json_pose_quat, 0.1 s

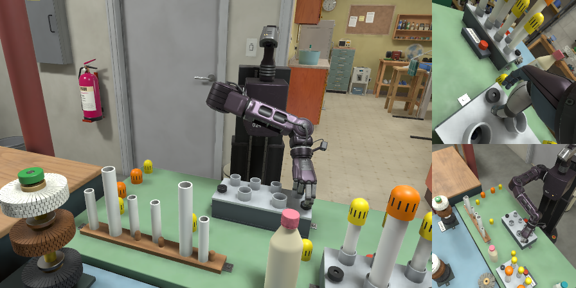R 536 96 999, 0 0 -100, 100 8 0, 48, tips 12 9 104, 16 70 105, 4 68 105, -8 34 49, -18 34 45. Base. Camera 1280 -123 1451, -93 -6 -37, -8 100 3
{"arm": {"position": [0.536, 0.096, 0.999], "rotation": [0.001, 0.680, 0.734, -0.002], "gripper": 0.048, "thumb": [0.012, 0.009, 0.104], "index": [0.016, 0.070, 0.105], "middle": [0.004, 0.068, 0.105], "ring": [-0.008, 0.034, 0.049], "little": [-0.018, 0.034, 0.045]}, "base": [0.000, 0.000, 0.000]}

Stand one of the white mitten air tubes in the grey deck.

{"arm": {"position": [0.541, 0.058, 1.035], "rotation": [0.000, 0.695, 0.719, -0.002], "gripper": 0.046, "thumb": [0.012, 0.010, 0.104], "index": [0.019, 0.068, 0.106], "middle": [0.005, 0.068, 0.106], "ring": [-0.008, 0.034, 0.053], "little": [-0.017, 0.032, 0.048]}}
